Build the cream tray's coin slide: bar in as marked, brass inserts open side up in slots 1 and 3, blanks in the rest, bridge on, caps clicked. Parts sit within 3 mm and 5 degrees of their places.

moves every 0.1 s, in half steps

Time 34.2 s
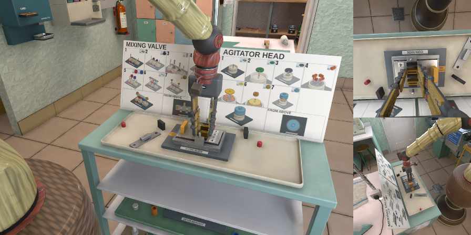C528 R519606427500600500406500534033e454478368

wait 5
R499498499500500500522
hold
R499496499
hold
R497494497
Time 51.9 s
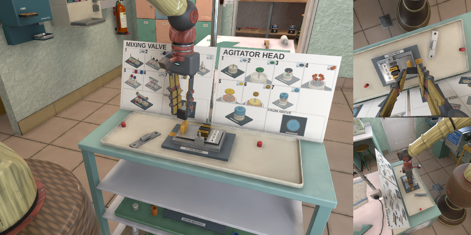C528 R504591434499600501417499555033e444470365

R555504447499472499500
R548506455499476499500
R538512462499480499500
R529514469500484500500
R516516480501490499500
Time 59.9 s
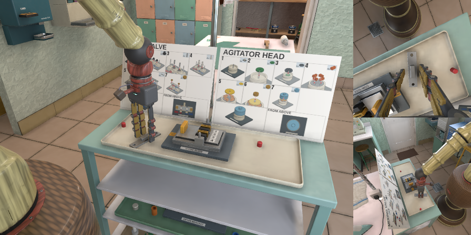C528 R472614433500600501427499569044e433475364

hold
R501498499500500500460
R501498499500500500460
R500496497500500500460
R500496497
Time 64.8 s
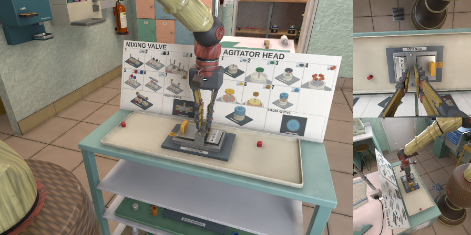C528 R519601429500600500406500534013e454476368

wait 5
R497500497500500500523
hold
R499498499
Re499512499
R499494499
R497490497
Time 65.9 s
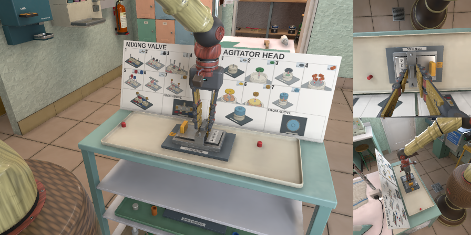C528 R519601430500600500406500534030e454477368

R506472497
R518458495
R551456493
R582468489
R603482487
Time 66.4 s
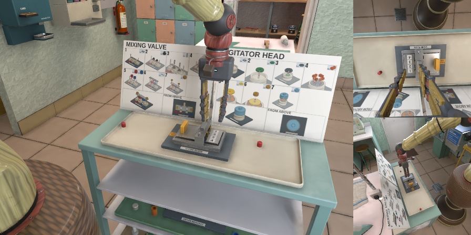C528 R529593428500600500406500534037e458476368

R607494485
R606502484
R601510485
R590528486501502496500
R576546489
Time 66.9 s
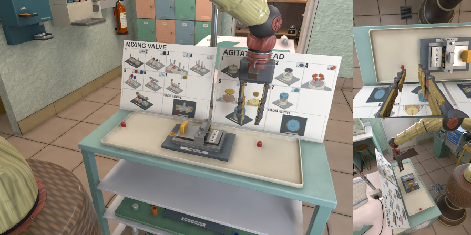C528 R556596425499600500406499534037e476485371

R552556491500500497500
R530556498
R511546500
R501532499
R499514499
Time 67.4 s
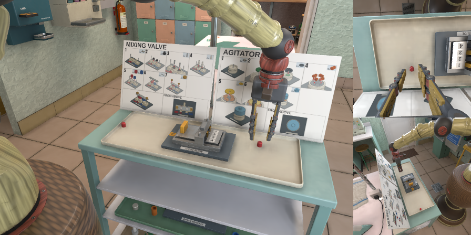C528 R564609424500600500406500534037e483494374

hold
Re500518500
hold
hold
hold
hold
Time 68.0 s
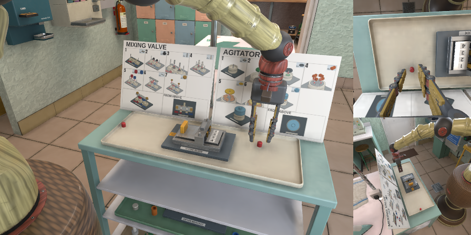C528 R564610424500600500406500534037e483495374

hold
R497506500
R497518500
R497524500
R499520501
R499510499
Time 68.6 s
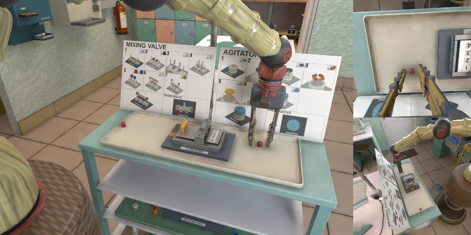C528 R564615425500600500406500534037e484498374

hold
hold
R497494500
hold
hold
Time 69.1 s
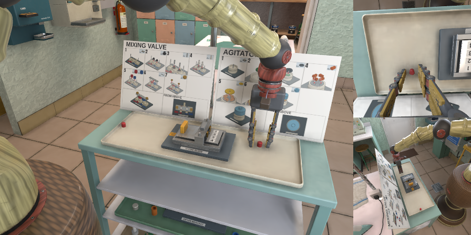C528 R564615424500600500406500534037e484498374

R497496500
hold
hold
R497496500500500500464
Re503516500
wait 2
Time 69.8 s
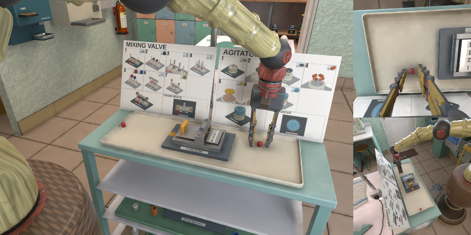C528 R565615425500600500406500534031e484499374

hold
hold
hold
hold
hold
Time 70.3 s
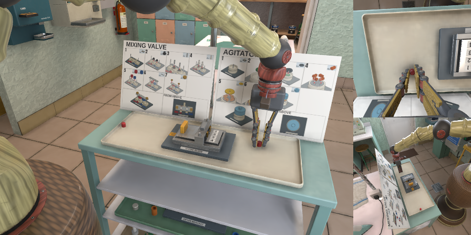C528 R565615425500600500406500534014e484499374

hold
R496484499
R496462499
R490436502
R478414506
